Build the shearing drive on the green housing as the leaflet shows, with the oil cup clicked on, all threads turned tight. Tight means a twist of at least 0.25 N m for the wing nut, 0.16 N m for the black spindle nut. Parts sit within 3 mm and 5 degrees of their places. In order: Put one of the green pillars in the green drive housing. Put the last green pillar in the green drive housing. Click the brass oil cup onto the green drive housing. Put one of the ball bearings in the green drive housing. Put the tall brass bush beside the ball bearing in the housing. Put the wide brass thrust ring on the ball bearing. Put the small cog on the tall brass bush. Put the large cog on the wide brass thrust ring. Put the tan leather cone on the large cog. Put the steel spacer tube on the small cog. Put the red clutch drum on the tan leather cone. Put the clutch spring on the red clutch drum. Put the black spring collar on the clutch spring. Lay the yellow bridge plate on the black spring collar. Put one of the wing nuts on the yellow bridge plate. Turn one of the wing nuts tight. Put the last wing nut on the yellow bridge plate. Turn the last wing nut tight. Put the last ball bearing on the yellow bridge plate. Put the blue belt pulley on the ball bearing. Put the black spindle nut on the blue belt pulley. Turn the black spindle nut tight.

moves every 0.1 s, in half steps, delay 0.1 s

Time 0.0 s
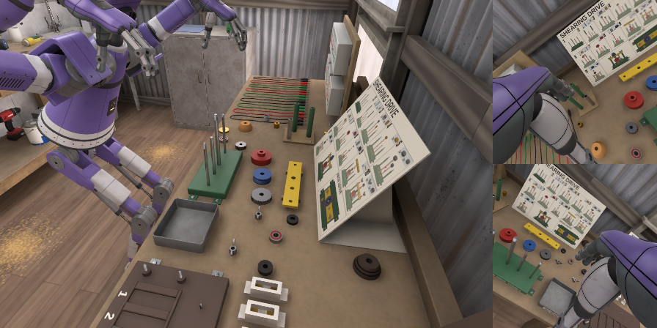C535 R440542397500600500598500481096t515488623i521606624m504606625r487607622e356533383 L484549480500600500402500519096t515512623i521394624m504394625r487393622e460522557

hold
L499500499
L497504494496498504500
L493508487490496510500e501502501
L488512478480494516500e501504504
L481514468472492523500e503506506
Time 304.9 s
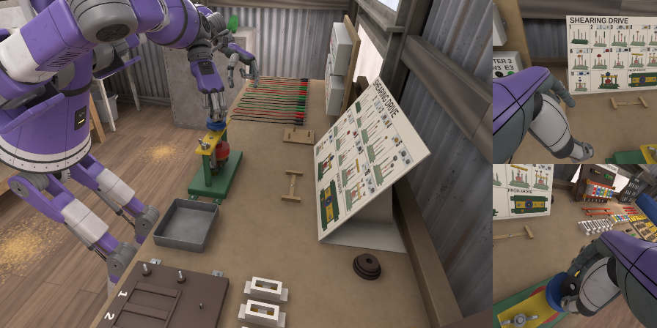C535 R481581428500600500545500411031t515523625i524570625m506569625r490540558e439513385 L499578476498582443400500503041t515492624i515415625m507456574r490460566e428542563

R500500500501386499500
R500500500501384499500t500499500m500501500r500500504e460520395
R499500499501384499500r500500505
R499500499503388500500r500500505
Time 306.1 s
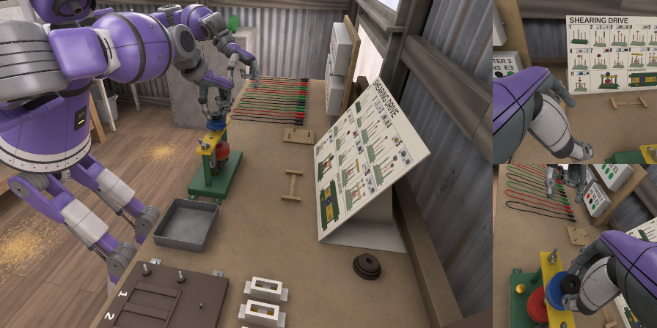C535 R481581428499600500580500560026t515527624i524569626m506568625r490540566e424524348 L500578476498582443400500503041t515492624i515415625m507456574r490460566e428542563

R500500500500604500500t502511497r500500497
R500500500497608500500t503509498r500500497
R501500501497612500500i499495499m499496499
R501500501497616500500t503511497r500500497
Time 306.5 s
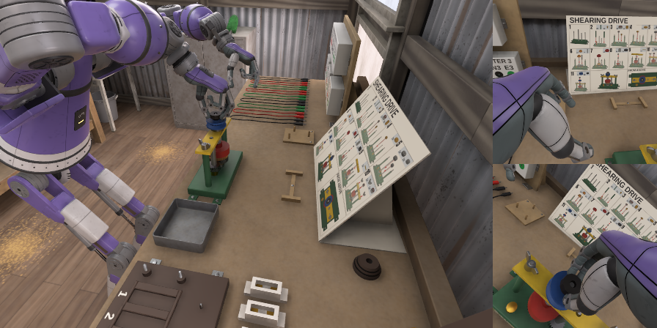C535 R480581428499600501600501490025t514528624i524568625m507567625r490540562e430516360 L499578476498582443400500502041t515492624i515415625m507456574r490460566e428542563

R501500499499616501500e539484603
R501500499499616501500t502511497m500497499r500501497
R501500499497616500500t501506499i500498500m500499500r500500499
R501500499496616501500t500502500i500499500m501500500r500500501
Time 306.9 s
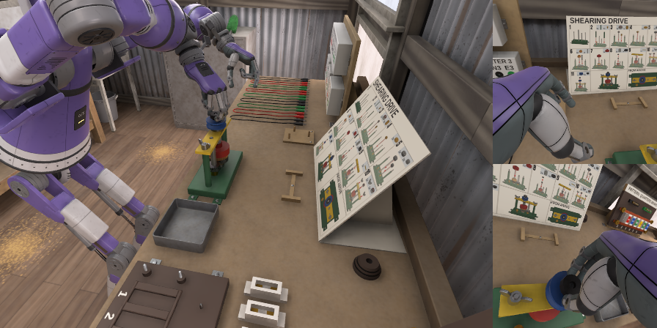C535 R480581428500600502562501421025t514527624i523567625m506566625r490540559e438513380 L499578476499582443400500502041t515492624i515415625m507456574r490460566e428542563

R501500499497580503500t501500500i500501500m500501500
R501502499499498501500t501499500i500502500m500502500e499498501
R500502497500426500500t502499500i500503500m499503500e482480457
R499500499501392499500t501498500i500504500m500503500
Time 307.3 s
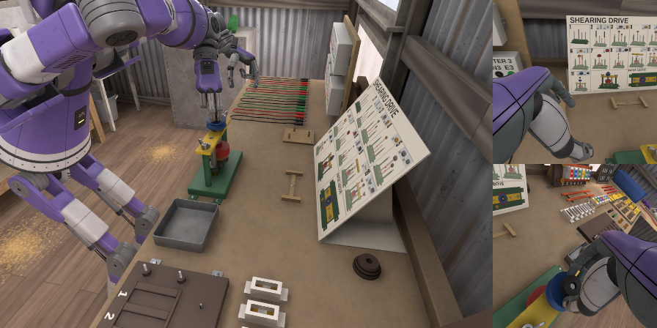C535 R481581428500600500519500402028t513524624i524568625m506567625r490540559e441515389 L500578476498582443400500503041t515492624i515415625m507456574r490460566e428542563

R499498499501386499500t500499500i500502500m500503500
R500500500500386500500
R500500500500388500500t500499500r500500503e462512404
R500500500503386500500m500501500r500500504
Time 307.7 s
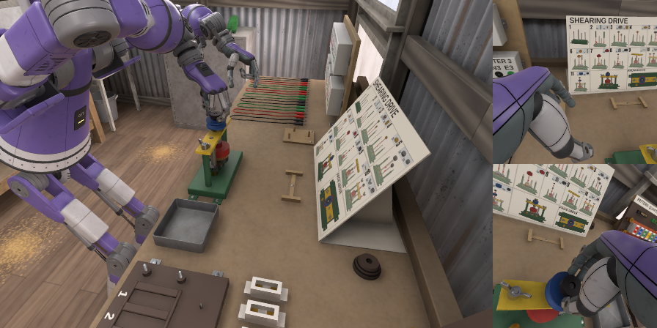C535 R481581428500600500583500444033t514523624i524571625m506571625r490540559e436513373 L499578476498582443400500503041t515492624i515415625m507456574r490460566e428542563

R499498499503388500500t501499500i500501500r500500505
R500498497501392499500e458538416
R501500499501394499500t501504500i500498500m500497500r500500503
R503500500503404500500t500505500i500496500m500496500
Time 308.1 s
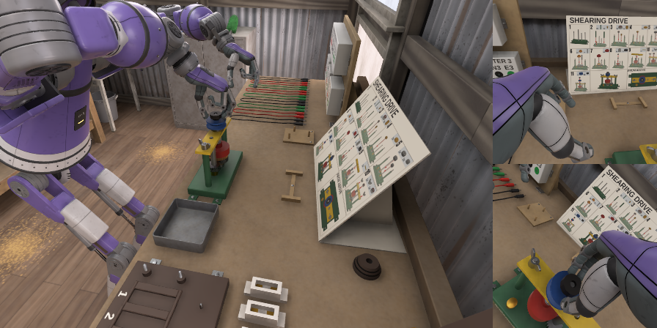C535 R480581428500600499598501521035t515522624i524572625m506572625r490540564e427519354 L499578476498582443400500503041t515492624i515415625m507456574r490460566e428542563

R503500500503408500500m500496500
R503500500503450500500t500501500i500501500m501500500
R501500499501518499500t500505498i500499499m500499499r500500499
R499500501500570500500t501510497i499496499m500496498r500500497
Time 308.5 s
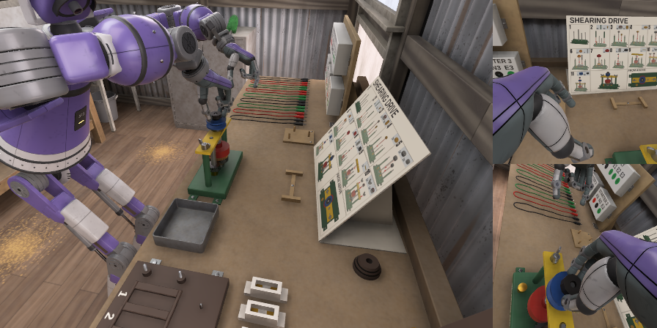C535 R481581428499600500571500571028t515526625i524570625m506569625r490540566e424527347 L500578476498582443400500502041t515492624i515415625m507456574r490460566e428542563

R499500501499596501500t501513497i499494499m500495498
R500500500499606501500r500500497
R501500501499612501500i499493499m500494499r500500497
R501500501499614499500t503512497
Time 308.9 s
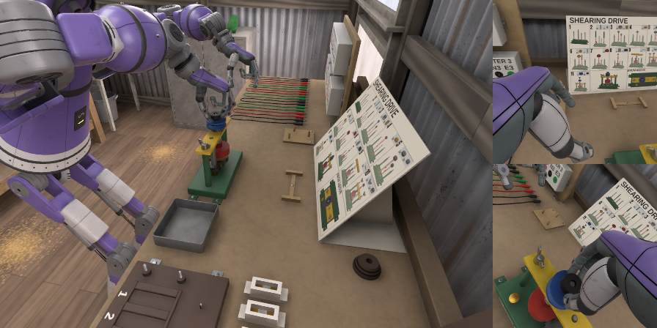C535 R480581428499600501598501518025t514529624i523569625m506568624r490540563e427519354 L499578476498582443400500503041t515492624i515415625m507456574r490460566e428542563

R503500500497614500500r500500497
R501500499497616500500t504513497r500500497e542478606
R501500499497616500500t504512497i500495499m500497499
R501500499496616501500t503509498i500497499m500498499
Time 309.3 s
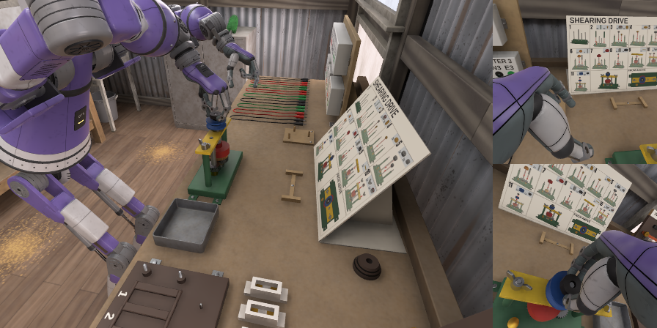C535 R480581428500600501581501442025t514527624i523568625m506566624r490540559e436514372 L499578476499582443400500502041t515492624i515415625m507456574r490460566e428542563

R503502500497616503500t501504499i500499500m500499500r500500501
R501502499499610501500t499500500i499501500m500501500e520512574
R501500499499574501500t500499500i499502500m500502500
R501500499499532501500i500503500m500503500
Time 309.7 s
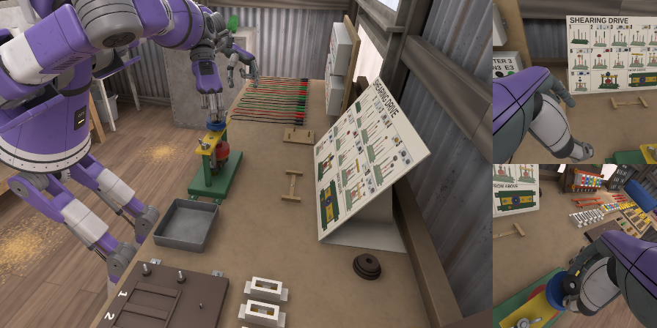C535 R480581428500600501514501401027t513525624i524568625m506566625r490540559e442516390 L499578476498582443400500502041t515492624i515415625m507456574r490460566e428542563

Rt501499500i500503500m500503500
Rt501498500i500503500m500503500
R500500500500494500500i500501500
R500500500500460500500
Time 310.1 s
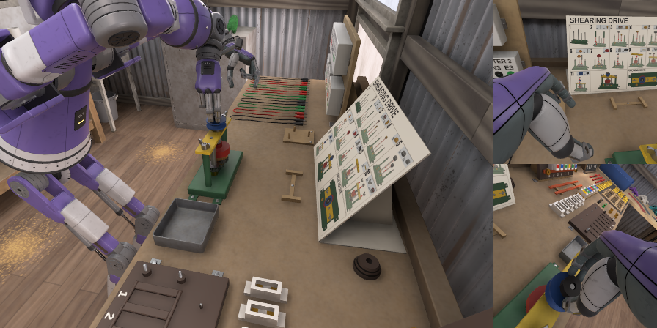C535 R480581428500600501500501400032t513523624i523571625m506570625r490540560e442516392 L499578476498582443400500503041t515492624i515415625m507456574r490460566e428542563

R500498500499418499500r500500501e482476457
R500498500499392499500t501499500m500501500r500500503
R500498500501384499500r500500503
R500500500503384500500r500500504e465494407
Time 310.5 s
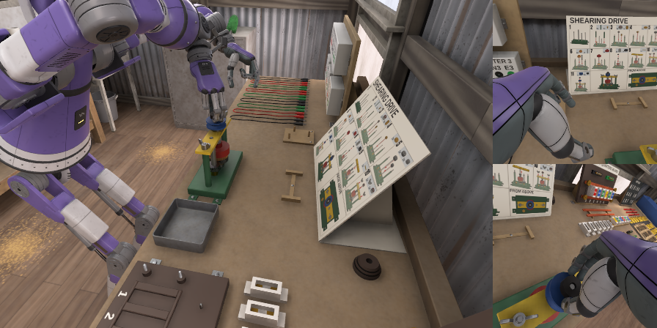C535 R481581428500600499546499411034t514522624i523571625m506571625r490540561e439513385 L500578476498582443400500503041t515492624i515415625m507456574r490460566e428542563

R499498499500386500500i500501500m500501501r500500503
R499498499500390500500r500500503
R500500500501386501500
R501500499503392500500t501500500e458536411
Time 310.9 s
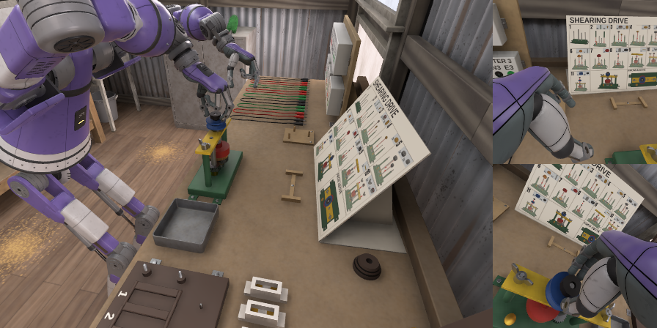C535 R480581428500600499597500474036t514522624i523572625m506572625r490540565e432514365 L499578476498582443400500503041t515492624i515415625m507456574r490460566e428542563

R501500499503392500500t501501500m500498500
R501500499501402499500t501505500i500496500m500495500
R503500500503410500500t500505500m500495500
R504500499503430500500
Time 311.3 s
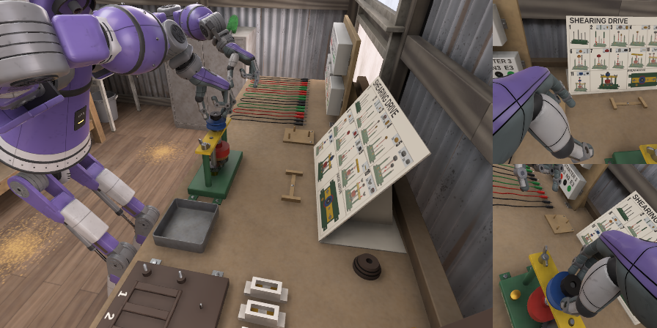C535 R480581428500600499588500548033t515523624i523572625m506570626r490540566e425522350 L499578476498582443400500503041t515492624i515415625m507456574r490460566e428542563

R501500499501492501500t500501500i500501500
R499500499499554501500t500506499i500499500m500497499r500500499
R499500501499588501500t501511497i500496499m500495498r500500497
R500502500500598500500t501513496i499494498m500493497
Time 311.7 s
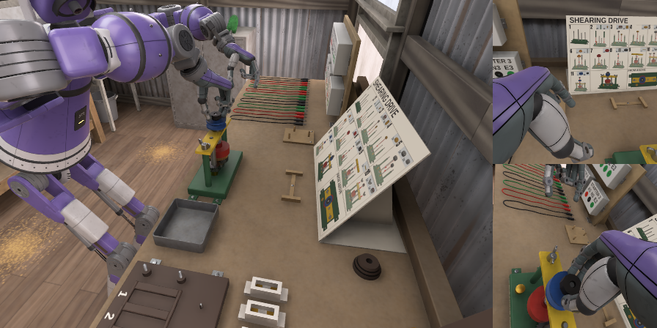C535 R481581428499600500582501557028t515526624i523570625m506568626r490540566e424524348 L500578476498582443400500503041t515492624i515415625m507456574r490460566e428542563

R500502500500606500500t502513496i499492498m500492497r500500497
R501500501499612499500t502512497i499493499r500500497
R501500501497614500500
R501500499497616500500t503513497r500500497e543474605
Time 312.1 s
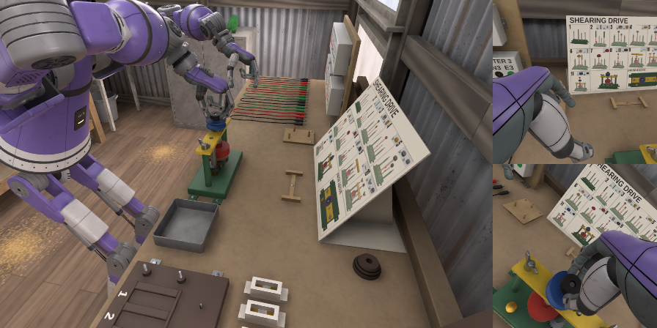C535 R480581428499600500599501489025t514528624i524568625m507566625r490540562e430516361 L499578476498582443400500502041t515492624i515415625m507456574r490460566e428542563

R501500499499614501500i499495499m499494498r500501497
R501500499500616500500t503512497i499496499m499495499
R501502499499614501500t501507498i500498499m500498499r500500499
R501502499499614501500t500501500i501500500m501500500r500499502e526516580
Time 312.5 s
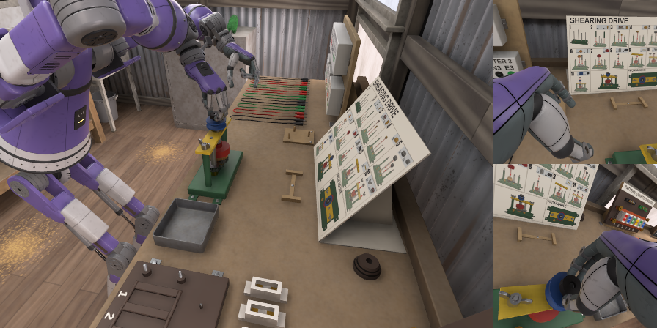C535 R480581428500600501559501419025t514526624i523567625m506565625r490541558e439513380 L499578476499582443400500502041t515492624i515415625m507456574r490460566e428542563

R500500500499574501500t500500499i500501500m501501500
R501500499500488500500t502499500i500503500m500502500
R501502499500418500500t503499500i500503500m500503500
R500500497500390500500t502498500i500504500m500503500
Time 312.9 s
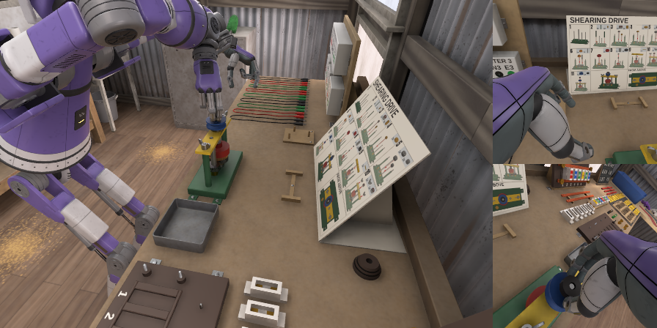C535 R480581428500600500520500402028t512524624i524568625m507567625r490540560e441515389 L500578476498582443400500503041t515492624i515415625m507456574r490460566e428542563

R499500499501386501500i500502500m500503500
R500500500501388501500t500499500e464498405
R500500500503386500500m500502500r500500501
R500500500503386500500m500502500r500500503
